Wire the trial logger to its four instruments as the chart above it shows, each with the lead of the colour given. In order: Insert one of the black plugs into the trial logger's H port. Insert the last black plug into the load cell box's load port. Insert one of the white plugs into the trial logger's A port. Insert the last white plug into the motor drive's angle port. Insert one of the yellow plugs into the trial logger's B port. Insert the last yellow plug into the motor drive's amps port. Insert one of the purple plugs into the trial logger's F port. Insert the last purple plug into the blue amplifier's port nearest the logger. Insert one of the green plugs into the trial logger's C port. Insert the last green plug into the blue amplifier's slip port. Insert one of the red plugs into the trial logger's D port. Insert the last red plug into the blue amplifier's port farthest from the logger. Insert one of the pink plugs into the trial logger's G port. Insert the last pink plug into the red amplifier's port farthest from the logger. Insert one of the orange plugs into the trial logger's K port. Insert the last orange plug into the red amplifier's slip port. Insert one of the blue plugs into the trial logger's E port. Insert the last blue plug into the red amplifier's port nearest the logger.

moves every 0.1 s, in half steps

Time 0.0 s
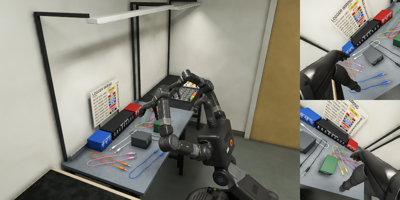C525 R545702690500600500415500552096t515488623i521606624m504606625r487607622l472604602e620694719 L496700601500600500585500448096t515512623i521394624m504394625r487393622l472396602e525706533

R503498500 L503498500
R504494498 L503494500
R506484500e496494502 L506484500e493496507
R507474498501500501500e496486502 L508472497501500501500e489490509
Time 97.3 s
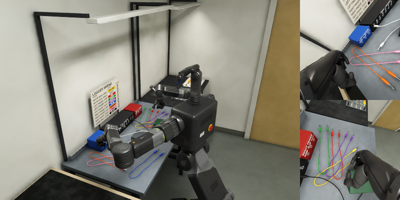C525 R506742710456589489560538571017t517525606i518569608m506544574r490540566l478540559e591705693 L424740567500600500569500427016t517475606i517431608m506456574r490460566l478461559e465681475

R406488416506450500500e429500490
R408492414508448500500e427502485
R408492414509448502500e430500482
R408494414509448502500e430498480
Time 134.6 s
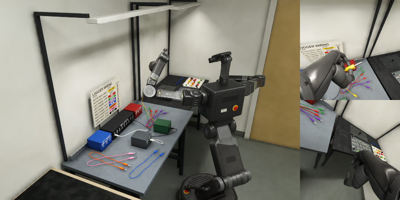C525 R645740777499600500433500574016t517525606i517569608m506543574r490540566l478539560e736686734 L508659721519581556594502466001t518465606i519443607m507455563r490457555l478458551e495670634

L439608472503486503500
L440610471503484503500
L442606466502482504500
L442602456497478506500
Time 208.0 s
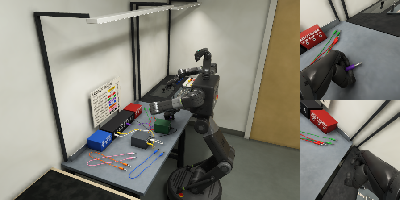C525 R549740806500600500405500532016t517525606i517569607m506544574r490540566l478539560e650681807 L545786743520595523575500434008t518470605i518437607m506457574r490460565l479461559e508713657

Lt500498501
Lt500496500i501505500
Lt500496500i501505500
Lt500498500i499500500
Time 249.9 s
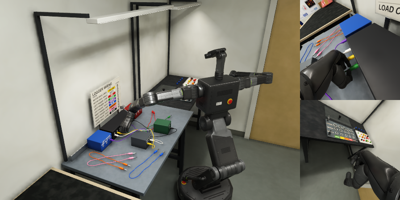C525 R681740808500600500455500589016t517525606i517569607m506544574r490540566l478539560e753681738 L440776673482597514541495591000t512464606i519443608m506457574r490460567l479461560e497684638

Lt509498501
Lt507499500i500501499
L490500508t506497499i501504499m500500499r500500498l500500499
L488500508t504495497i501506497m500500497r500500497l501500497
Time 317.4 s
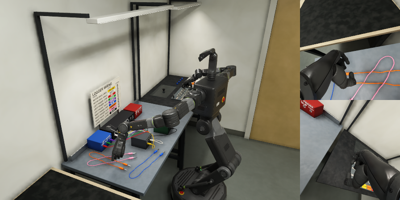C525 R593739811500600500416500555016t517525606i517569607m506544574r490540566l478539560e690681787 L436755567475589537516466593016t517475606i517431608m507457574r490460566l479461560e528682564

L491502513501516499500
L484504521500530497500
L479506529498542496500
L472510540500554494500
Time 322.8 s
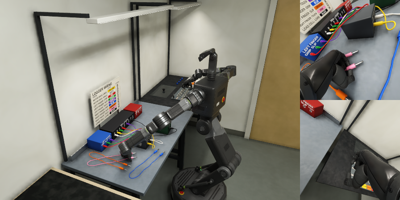C525 R593739811500600500416500555016t517525606i517569607m506544574r490540566l478539560e690681787 L459786595517598505527500404000t517465604i519443606m507457572r490460564l479461558e515694577

Li504520487m500500497r500500497
Lm500500497r500500497l501500498
Lm500500497l500500498
Lt503479488i504521486m500500497r500500497l500500498
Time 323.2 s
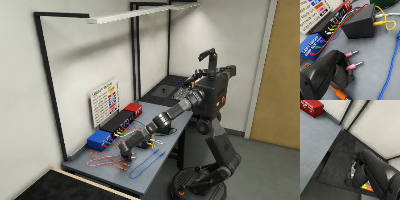C525 R593739811500600500416500555016t517525606i517569607m506544574r490540566l478539560e690681787 L459786595517598505527500404000t517464605i519443607m507457569r490460561l479461555e515694577

hold
Lm500500497r500499497l500499498
hold
hold
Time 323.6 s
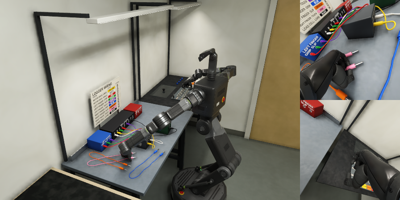C525 R593739811500600500416500555016t517525606i517569607m506544574r490540566l478539560e690681787 L459786595517598505527500404000t517464605i519443607m507457565r490459558l479460553e515694577

Lm500499498r500499498l500499498
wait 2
L500490500t504479487m500499499r499498499l500499499
L500482500
L497468500499496499500
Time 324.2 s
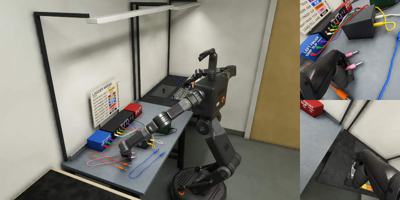C525 R592739811500600500416500555016t517525606i517569607m506544574r490540566l478539560e690681787 L459784595517598505527500404000t517464605i519443607m507455563r490457556l478458551e516693576

L494454503498492496500
L487432502498482493500
L479414503497472489500
L469396502493458483500
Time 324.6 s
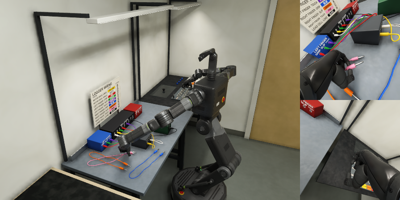C525 R592739811500600500416500555016t517525606i517569607m506544574r490540566l478539560e690681787 L457772595521598505539497408001t517464605i519443607m507455563r490457556l478458551e519686572

L463388502493448478500
L459380501496442475500
L457380499500440473500
L459378501506440476500
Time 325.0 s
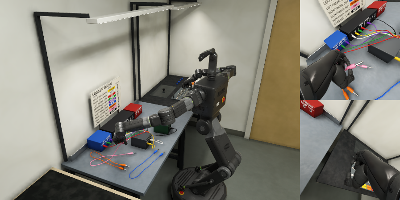C525 R593739811500600500416500555016t517525606i517569607m506544574r490540566l478539560e690681787 L449748595534593513569485429001t517464605i519443607m507455563r490457556l478458551e522681569

L462380501510440480500
L465378500515440486500
L467376500519438490500
L470374500524438497500
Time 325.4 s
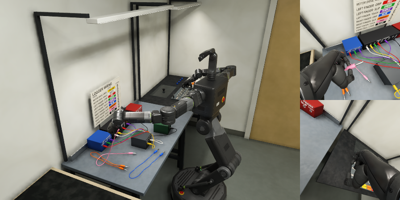C525 R592739811500600500416500555016t517525606i517569607m506544574r490540566l478539560e690681787 L442723595533587537591482462001t517464605i519443607m507455563r490457556l478458551e525678567

L470376500527440503500
L472376501527440508500
L473376503525440511500
L473374503525440514500
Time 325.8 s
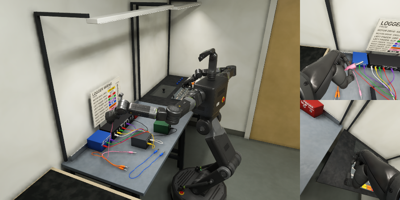C525 R592739811500600500416500555016t517525606i517569607m506544574r490540566l478539560e690681787 L435698596507579561599490501001t517464605i519443607m507455563r490457556l478458551e532675562

L472374504523442516500
L473374503522442520500e528476487
L476376500520444523500
L483376498518446527500e517484493
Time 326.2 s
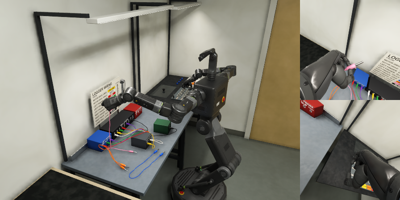C525 R593739811500600500416500555016t517525606i517569607m506544574r490540566l478539560e690681787 L429675596475569568594499535001t517464605i519443607m507455563r490457556l478458551e537670560

L490378493516448530500t505480488i505521485e508494497
L497376489513450536500
L503376484511452539500
L508380483506456541500
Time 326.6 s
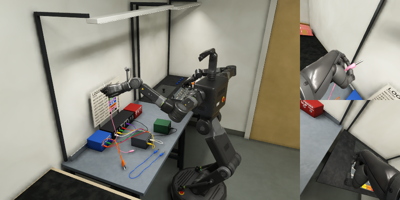C525 R593739811500600500416500555016t517525606i517569607m506544574r490540566l478539560e690681787 L426646592434550556570515569001t519465605i519443607m507455563r490457556l478458551e538669559

L508378483501458541500
L504380487498462538500
L502386489496468531500
L501406490497478521500e369572597
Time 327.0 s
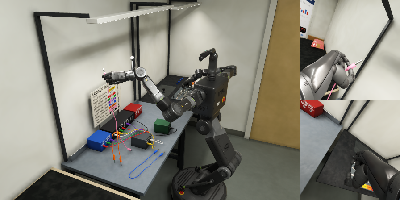C525 R593739811500600500416500555016t517525606i517569607m506544574r490540566l478539560e690681787 L428621588411529536544531584001t520465605i519443607m507455563r490457556l478458551e527673566

L497424492498486511500e374552616
Re500500500 L496426499499492507500e408504605
L497420503
L502414504
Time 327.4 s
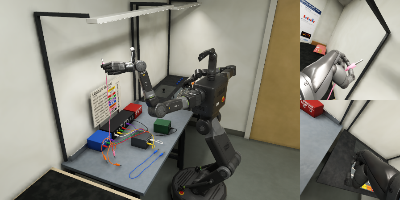C525 R592740811500600500416500555016t517525606i517569607m506544574r490540566l478539560e690681787 L427606586408524530537534587001t520465605i519443607m507455563r490457556l478458551e507677586

L503410506t501479488
L503414506
L502426504
L500442503
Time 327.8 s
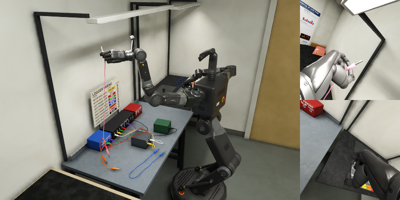C525 R593740811500600500416500555016t517525606i517569607m506544574r490540566l478539560e690681787 L427589587408525530537534587001t519465605i519443607m507455563r490457556l478458551e502662599

L500458500
L500476500
L501488501
hold
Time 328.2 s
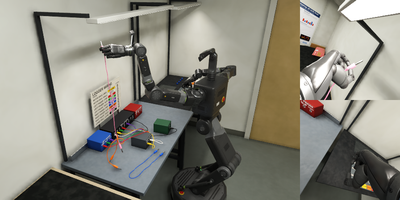C525 R593740811500600500416500555016t517525606i517569607m506544574r490540566l478539560e690681787 L427583587408524530537534587001t519465605i519443607m507455563r490457556l478458551e503656603

hold
hold
hold
hold
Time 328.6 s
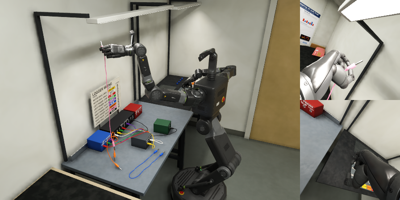C525 R592740811500600500416500555016t517525606i517569607m506544574r490540566l478539560e690681787 L427583587408524529536534587001t519465605i519443607m507455563r490457556l478458551e502656603

hold
hold
hold
hold
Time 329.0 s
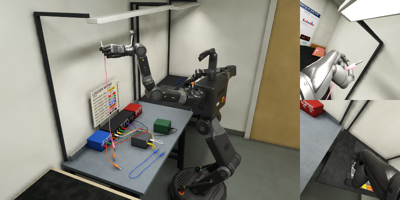C525 R592740811500600500416500555016t517525606i517569607m506544574r490540566l478539560e690681787 L427583587407524529536534587001t519465605i519443607m507455563r490457556l478458551e502656603

hold
hold
hold
hold
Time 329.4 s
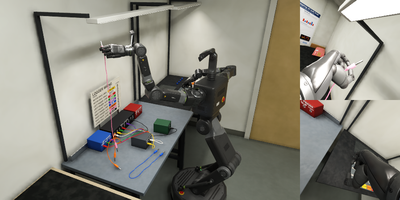C525 R592740811500600500416500555016t517525606i517569607m506544574r490540566l478539560e690681787 L427583587408524529536534587001t518465605i519443607m507455563r490457556l478458551e502656603

hold
Li505521484
hold
hold
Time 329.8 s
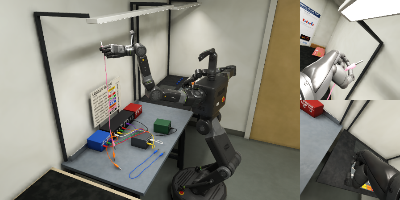C525 R592740811500600500416500555016t517525606i517569607m506544574r490540566l478539560e690681787 L427583587408524529536534587001t518465605i519443607m507455563r490457556l478458551e502656603

hold
hold
hold
hold
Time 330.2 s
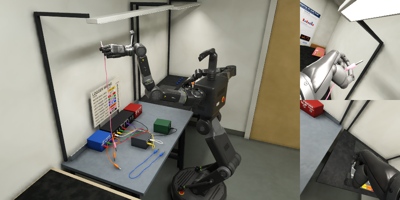C525 R592740811500600500416500555016t517525606i517569607m506544574r490540566l478539560e690681787 L427583587407524529536534587001t518465605i519443607m507455563r490457556l478458551e502656603

hold
hold
hold
hold
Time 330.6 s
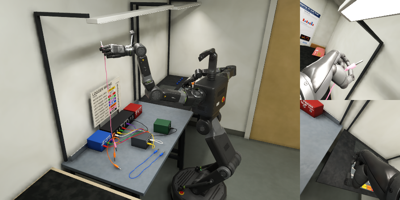C525 R592740811500600500416500555016t517525606i517569607m506544574r490540566l478539560e690681787 L427583587408524529536534587001t518465605i519443607m507455563r490457556l478458551e502656603

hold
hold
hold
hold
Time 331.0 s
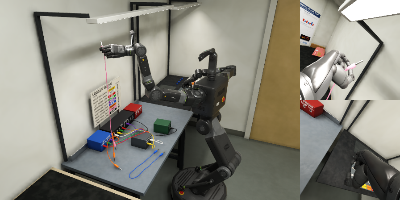C525 R592740811500600500416500555016t517525606i517569607m506544574r490540566l478539560e690681787 L427583587408524529536534587001t518465605i519443607m507455563r490457556l478458551e502656603

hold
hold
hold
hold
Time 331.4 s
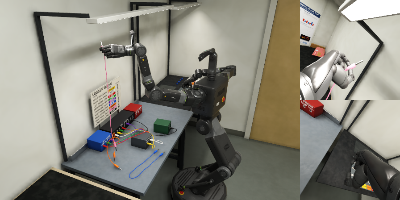C525 R592740811500600500416500555016t517525606i517569607m506544574r490540566l478539560e690681787 L427583587408524529536534587001t518465605i519443607m507455563r490457556l478458551e502656603

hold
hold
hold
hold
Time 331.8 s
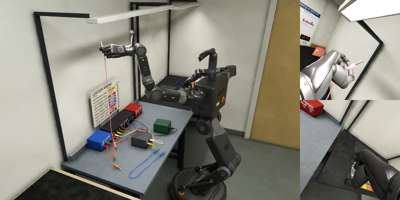C525 R592740811500600500416500555016t517525606i517569607m506544574r490540566l478539560e690681787 L427583587408524529536534587001t518465605i519443607m507455563r490457556l478458551e502656603

Lt502480489
hold
L507508498
L536550484e506564449
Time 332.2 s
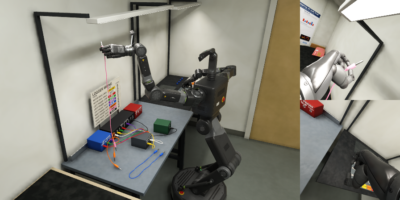C525 R592740811500600500416500555016t517525606i517569607m506544574r490540566l478539560e690681787 L428584587407524529536534587001t518465605i519443607m507455563r490457556l478458551e502657602

L555576474e517590418
L517522491
L465448515
L481470518
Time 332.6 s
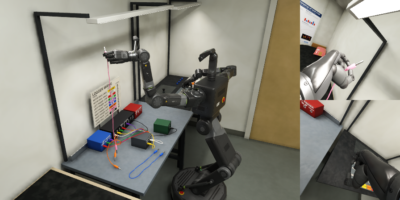C525 R593739810500600501416500555016t517525606i517569607m506544574r490540566l478539560e690681787 L430588584407524530536534587001t518465606i519443607m507455563r490457556l478458551e503662598

L534542498
L522530490
L471456506
L475460513
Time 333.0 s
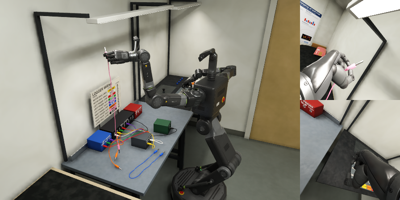C525 R593739811500600500416500555016t517525606i517569607m506544574r490540566l478539560e690681787 L431589584407524530536534587001t518465606i519443607m507455563r490457556l478458551e503662598

L528534499e512540457
L529538491
L479466505
L450428522
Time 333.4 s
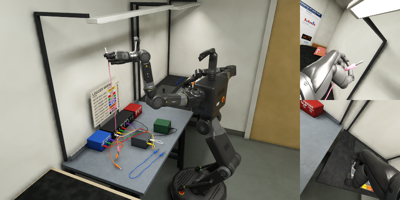C525 R593739811500600500416500555016t517525606i517569607m506544574r490540566l478539560e690680787 L431589584407524529536534587001t518465606i519443607m507455563r490457556l478458551e503663597

L469448526
hold
L500496503
hold
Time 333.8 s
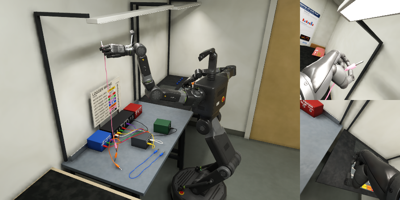C525 R592740812500600500416500555016t517525606i517569607m506544574r490540566l478539560e690680787 L427583587408524529537534587001t518465606i519444607m507455563r490457556l478458551e503656602

hold
hold
hold
L500498503
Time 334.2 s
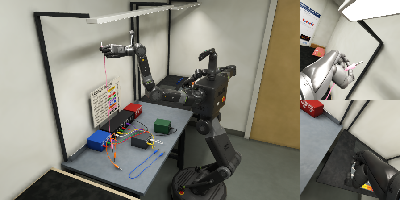C525 R592739811500600500416500555016t517525606i517569608m506544574r490540566l478539560e690680787 L427583586408524529536534587001t518465606i519444607m507455563r490457556l478458551e503656602

hold
hold
hold
hold
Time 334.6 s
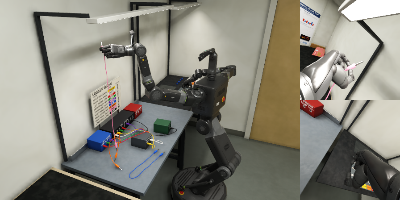C525 R592740811500600500416500555016t517525606i517569607m506544574r490540566l478539560e690680787 L427583587407524529536534587001t518465606i519444607m507455563r490457556l478458551e503656602

hold
hold
L501498501
hold
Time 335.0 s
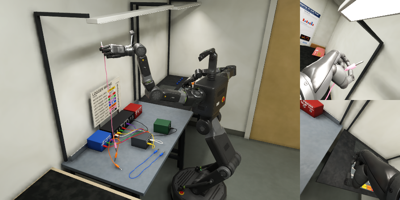C525 R592740811500600500416500555016t517525606i517569607m506544574r490540566l478539560e690680787 L427583586407524529536534587001t518465606i519444607m507455563r490457556l478458551e503656602

hold
hold
hold
hold
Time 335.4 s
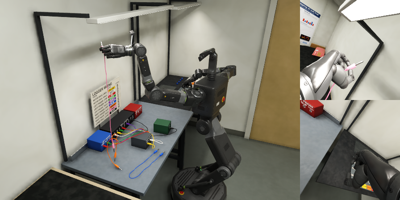C525 R592740811500600500416500555016t517525606i517569607m506544574r490540566l478539560e690680787 L427583586407524529536534587001t518465606i519444607m507455563r490457556l478458551e503656602

hold
hold
hold
hold
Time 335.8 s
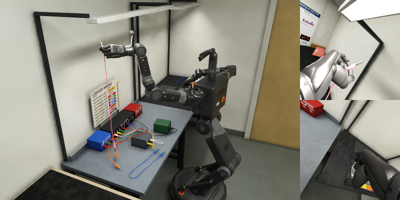C525 R592740811500600500416500555016t517525606i517569607m506544574r490540566l478539560e690680787 L427583586407524529536534587001t518465606i519444607m507455563r490457556l478458551e503656602

hold
hold
hold
L511496497
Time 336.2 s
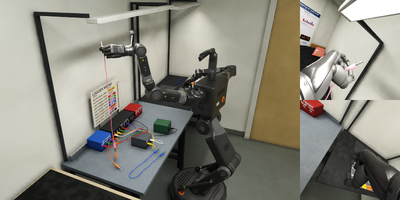C525 R592740811500600500416500555016t517525606i517569607m506544574r490540566l478539560e690680787 L427583586408524529536534587001t518465606i519444607m507455563r490457556l478458551e503656602

L525494490
L544492481
L561488474
L582484466
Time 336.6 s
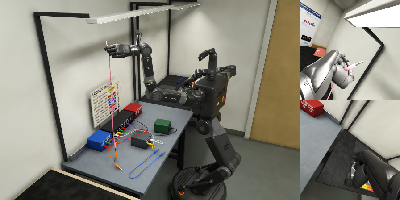C525 R592740811500600500416500555016t517525606i517569608m506544574r490540566l478539560e690680787 L437582582407524529536534587001t518465606i519444607m507455563r490457556l478458551e504656600

L593480463
L590470463e520472481
L580456467
L564438474
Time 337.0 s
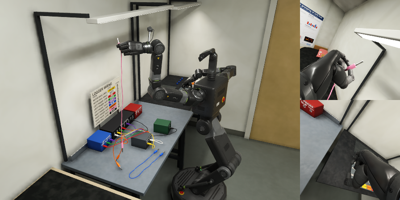C525 R593739811500600500416500555016t517525606i517569608m506544574r490540566l478539560e690681787 L455575574407524530536534587001t518465606i519444607m507455563r490457556l478458551e507651596

L547422483
L531420493
L520424496
L511440499
